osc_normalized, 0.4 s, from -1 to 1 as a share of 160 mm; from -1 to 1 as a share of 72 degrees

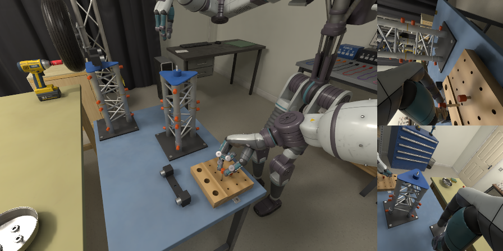R 561 -381 1134, 0 0 -100, 70 71 0, 11, tips 22 36 153, 23 81 155, 8 54 92. L 538 196 794, 67 24 -70, -35 94 -1, 0, tips 22 -43 153, 24 -73 155, 9 -54 86. Base. Camera 797 528 1283, -29 -75 -60, -93 36 -1

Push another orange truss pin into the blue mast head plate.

[0.000, 0.000, 0.000, 0.000, 0.000, 0.000, 0.80, 0.000, 0.000, 0.000, 0.000, 0.000, 0.000, 0.000, 0.000, 0.000, 0.043, -0.082, 0.400, -0.025, -0.167, -0.010, 1.00, 0.000, 0.000, 0.000, 0.000, 0.000, 0.000, 0.000, -0.001, -0.029, 0.000, 0.000, 0.000]
